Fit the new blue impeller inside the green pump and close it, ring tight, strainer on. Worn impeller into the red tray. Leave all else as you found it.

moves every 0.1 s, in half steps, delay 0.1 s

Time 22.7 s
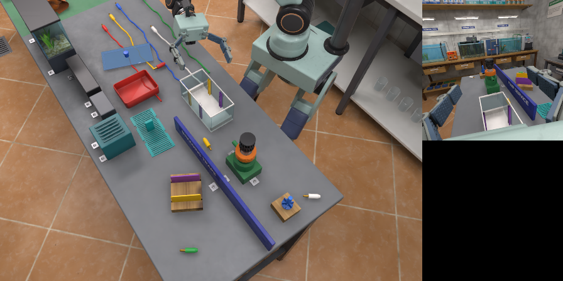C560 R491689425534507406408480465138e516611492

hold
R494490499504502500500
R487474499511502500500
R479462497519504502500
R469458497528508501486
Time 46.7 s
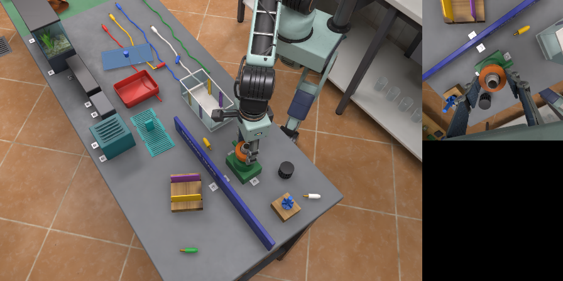C560 R518708365500600500453500588057e534621450

R501500498500440500500
hold
hold
hold
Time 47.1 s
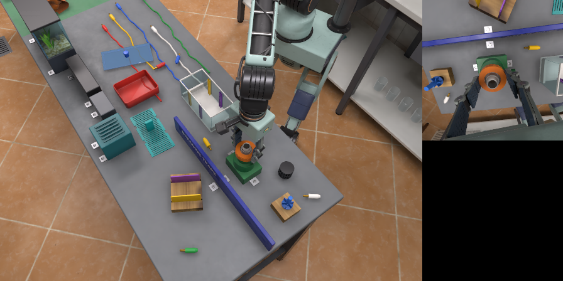C560 R518708365500600500432500573057e532622450

R501500498500500500510
hold
R500500500
hold
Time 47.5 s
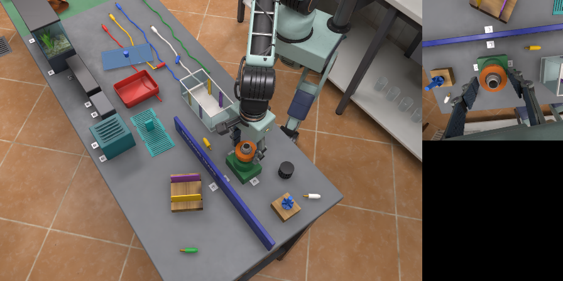C560 R518708364500600500432500573067e532622450

R499500502502524501500
R500500500502564501500
R500500500500592500500
R500500500500600500500
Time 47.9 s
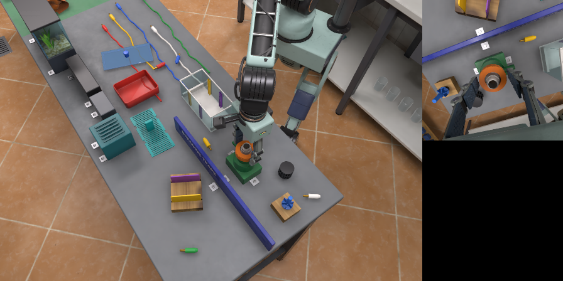C560 R518708364500600500466500594067e535622449

R500500500500602500500
R500500500500602500500
R499500502500602500500
R500500500501604503500
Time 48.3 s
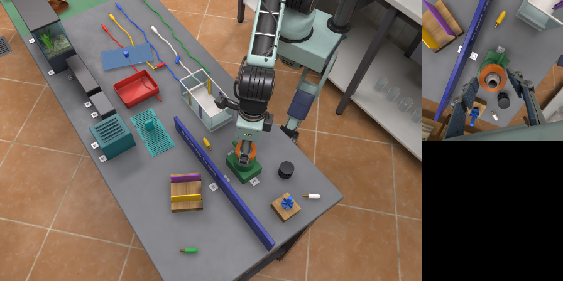C560 R518707365500600500541500591067e539620448

R501500498502602501500
R500500500500602500500
R499500502499602502500
R500500500499602502500
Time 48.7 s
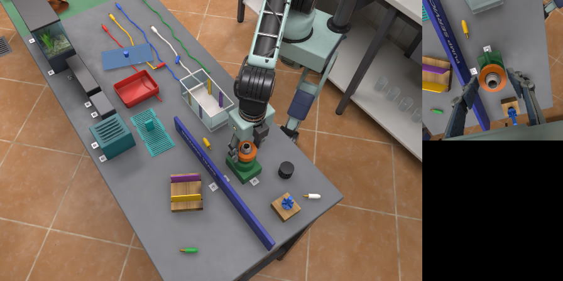C560 R518708365500600500593500537067e544619446

R501500498500602500500
R500500500500602500500
R500500500500602500500
R500500500500600500500
